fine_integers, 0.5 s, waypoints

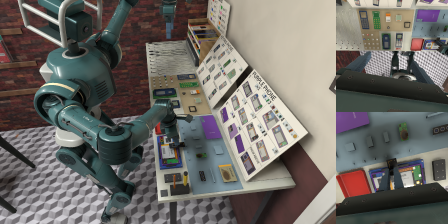R 444 -120 56, 24 6 -97, 21 -98 -1, 11. L 381 263 401, 0 0 -100, 0 -100 0, 110. Base. Camera 488 -760 776, -9 75 -65, 99 11 -2
44421,-11987,5606,-30648,-3271,-3860,1077,38139,26289,40092,31403,-2,0,11000,0,0,0

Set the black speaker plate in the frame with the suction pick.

42231,-19562,4571,-30649,-3295,-3772,0,38141,26333,40037,31426,-3,-15,11000,-64,8,0
